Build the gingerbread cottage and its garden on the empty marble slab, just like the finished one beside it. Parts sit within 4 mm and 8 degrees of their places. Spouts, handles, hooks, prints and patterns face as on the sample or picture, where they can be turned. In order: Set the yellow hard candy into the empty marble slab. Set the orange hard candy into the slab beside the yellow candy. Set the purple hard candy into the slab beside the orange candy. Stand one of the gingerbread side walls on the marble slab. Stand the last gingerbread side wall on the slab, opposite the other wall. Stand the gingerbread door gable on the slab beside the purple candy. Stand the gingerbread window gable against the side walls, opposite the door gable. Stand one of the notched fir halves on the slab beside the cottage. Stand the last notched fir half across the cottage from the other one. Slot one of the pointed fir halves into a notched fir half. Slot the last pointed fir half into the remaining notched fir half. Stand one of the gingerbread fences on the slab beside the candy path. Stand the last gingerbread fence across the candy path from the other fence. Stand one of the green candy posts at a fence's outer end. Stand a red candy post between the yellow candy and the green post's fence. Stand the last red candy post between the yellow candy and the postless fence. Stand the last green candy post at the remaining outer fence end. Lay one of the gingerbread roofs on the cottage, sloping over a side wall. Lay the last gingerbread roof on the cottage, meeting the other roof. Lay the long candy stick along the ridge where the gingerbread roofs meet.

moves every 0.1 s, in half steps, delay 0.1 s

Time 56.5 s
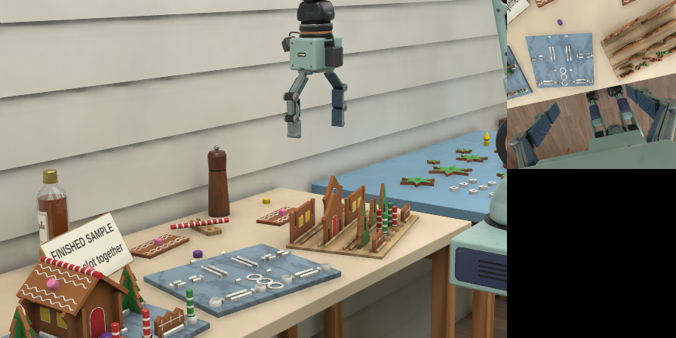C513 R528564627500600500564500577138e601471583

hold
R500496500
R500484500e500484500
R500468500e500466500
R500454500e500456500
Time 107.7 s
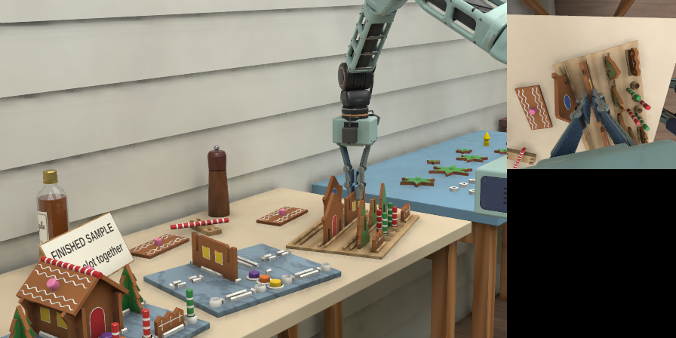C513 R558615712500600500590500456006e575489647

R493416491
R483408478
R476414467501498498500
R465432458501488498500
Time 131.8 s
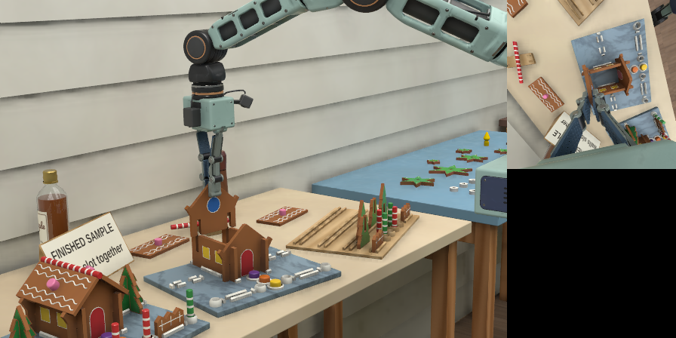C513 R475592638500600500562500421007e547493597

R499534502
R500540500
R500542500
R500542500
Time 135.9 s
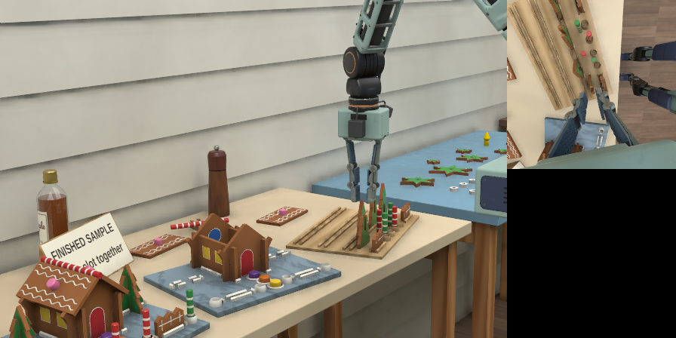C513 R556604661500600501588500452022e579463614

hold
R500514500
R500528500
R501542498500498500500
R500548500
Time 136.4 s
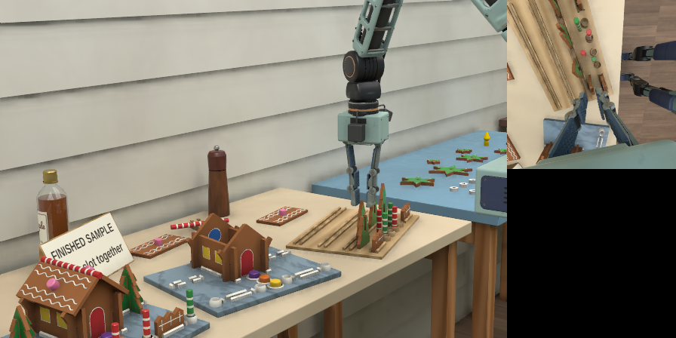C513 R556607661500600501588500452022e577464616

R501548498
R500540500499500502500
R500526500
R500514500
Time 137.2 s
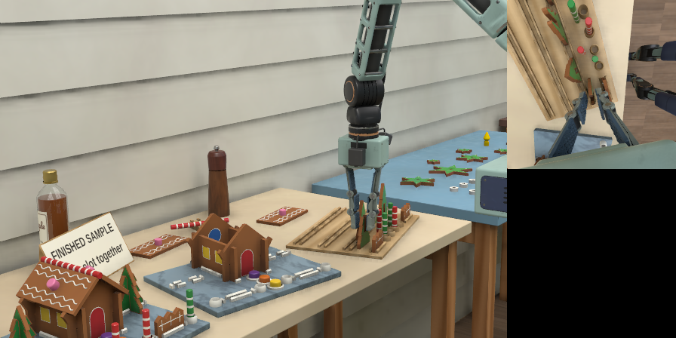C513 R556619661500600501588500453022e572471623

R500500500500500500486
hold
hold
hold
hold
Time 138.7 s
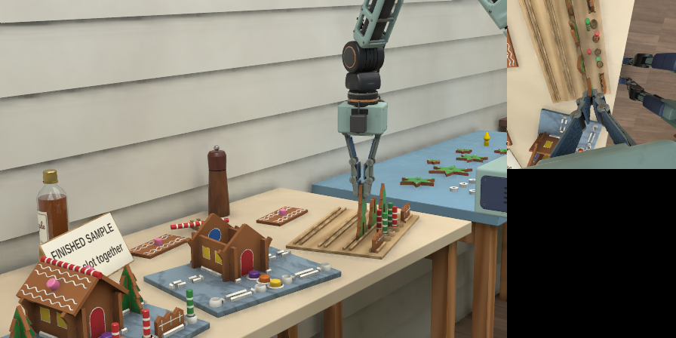C513 R555599660500600501595501467007e581461613

R478424489498462499500
R475430486499462497500
R470436482501462498500
R466442478500462500500
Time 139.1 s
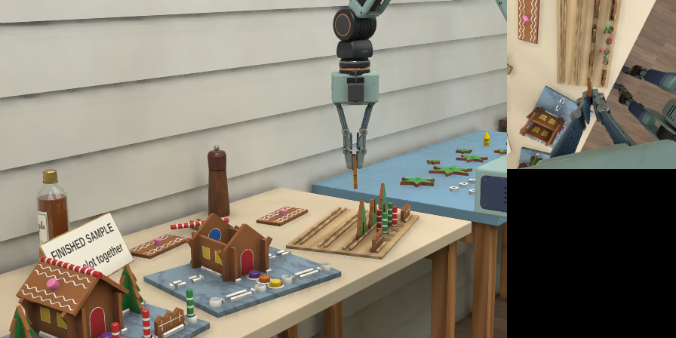C513 R550583657500600501600500496007e590454607

R463444479500464500500
R457450477500464500500
R453456473498462499500
R450460470498462499500
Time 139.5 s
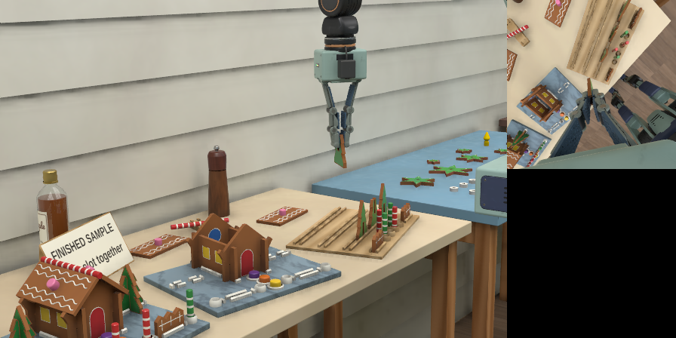C513 R541571652500600501597500524007e595451603

R446464468500464500500
R441468464500462500500
R437474463500462500500
R431480463500464500500
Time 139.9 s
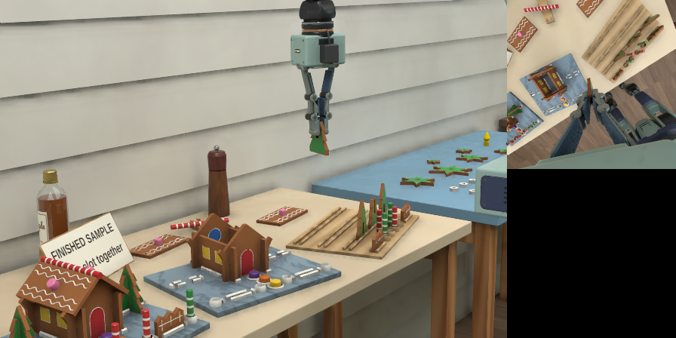C513 R529563645500600501586500550007e593452601

R426484459500464500500
R425488456500464500500
R421494454499462502500
R419498454499462502500
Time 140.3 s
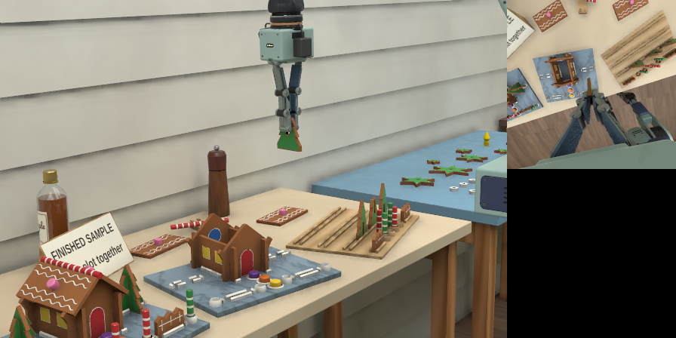C513 R513560636500600501569499572007e586455600

R421502454500464500500
R423508455500464500500
R425514456499462502500
R433518463499462502500
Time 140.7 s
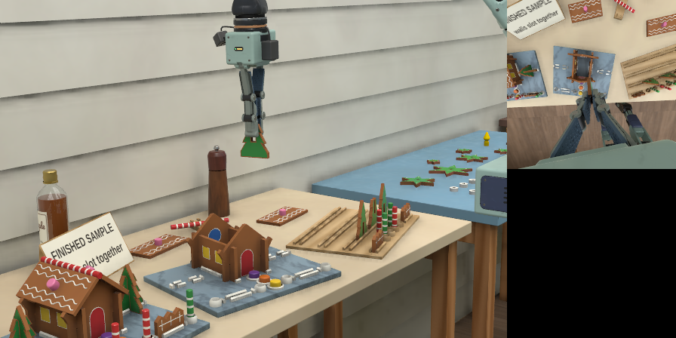C513 R495561626501600501546499589007e575461600

R438522465499464502500
R440528466499464502500
R442532467499462502500
R449538472500462500500
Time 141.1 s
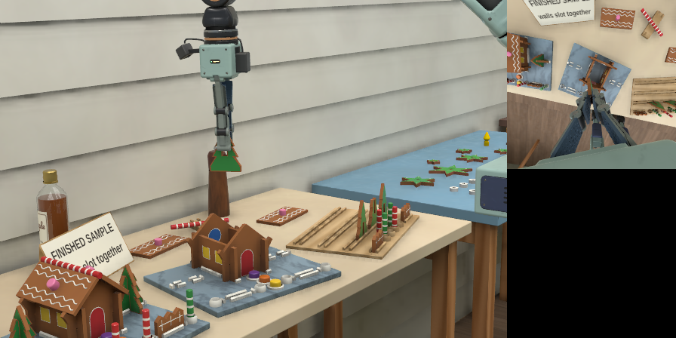C513 R482566618500600501519499598007e565470600

R453542473499464502500
R458548475499464502500
R461550479499464502500
R465556480499462502500
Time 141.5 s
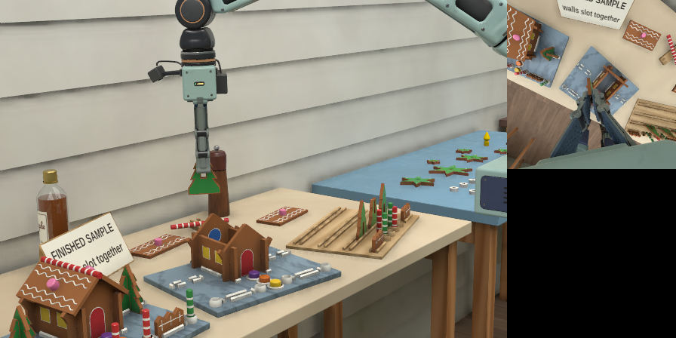C513 R472576613501600500491500600007e556480601

R470562484499462502500
R475568486500464500500
R479572488500464500500
R482578491501464503500
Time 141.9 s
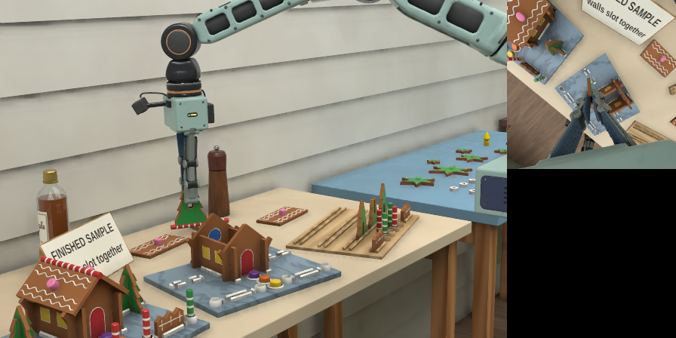C513 R465590609501600500463500593007e549491601

R486580492499464502500
R491576496499468502500
R494566498499476502500
R498544499
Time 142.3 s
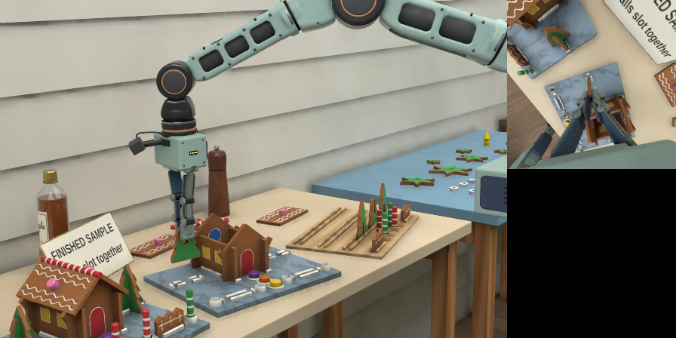C513 R463607608500600500441500581007e544502602

R500526500502496501500
R500512500
R500504500
hold
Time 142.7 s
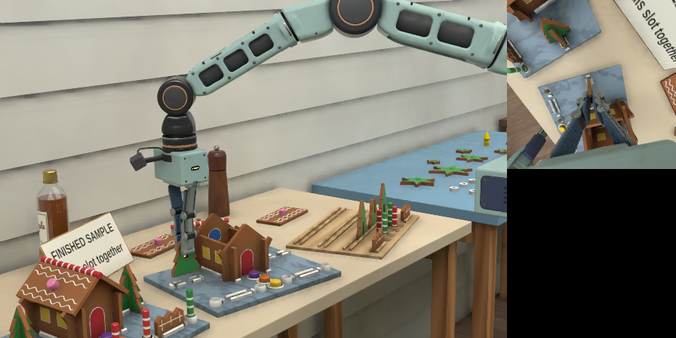C513 R463612608500600501438499579007e543506602

hold
R500500500
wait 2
R501508498
R501516498498500499500
R501518498
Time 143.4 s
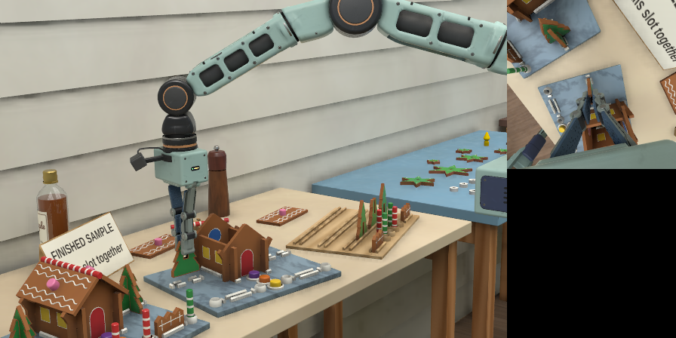C513 R463613608500600501438499579007e542506602

R500514500
R500512500
R500512500
R500514500
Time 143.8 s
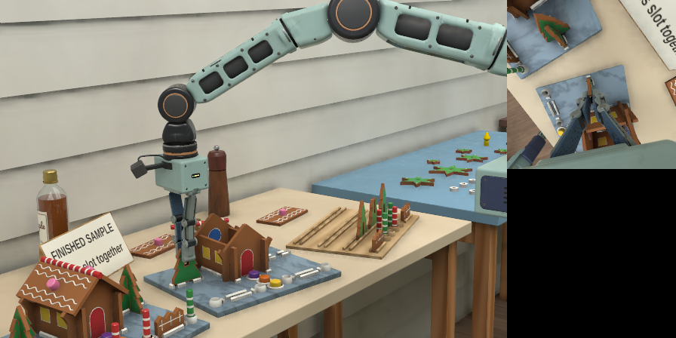C513 R463616608500600500438500579007e542508602

R500518500
hold
hold
hold
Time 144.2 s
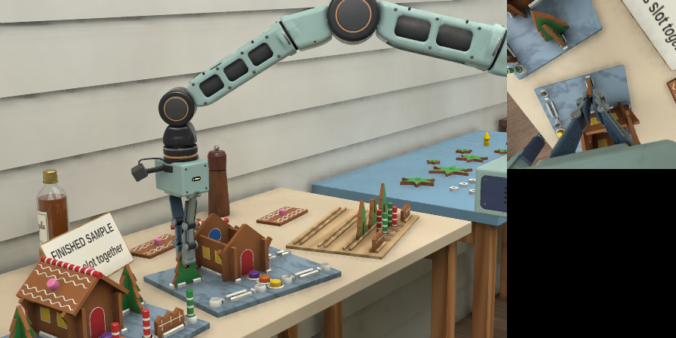C513 R463617608500600500438500579007e542509603

R500500500
hold
hold
hold
R500500500500500500511
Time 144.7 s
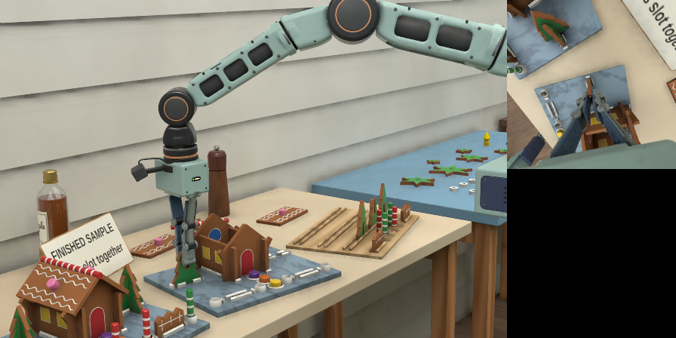C513 R463617608500600500438500579007e542509602

hold
hold
hold
hold
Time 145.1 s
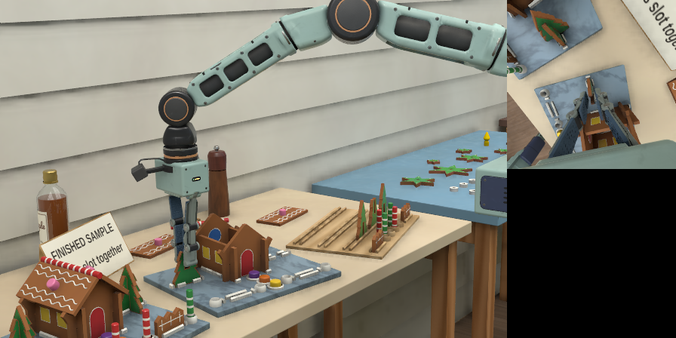C513 R463617608500600500438500579018e542509603

hold
R500490500
R500478500
R500464500
R500460500
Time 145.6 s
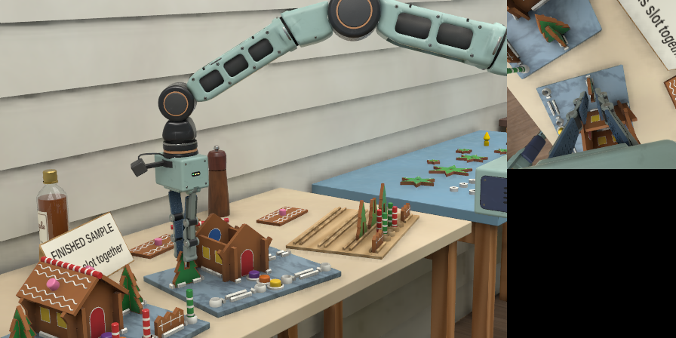C513 R463614608500600500438500579018e542507602

R500470500
R501484498
hold
R500498500
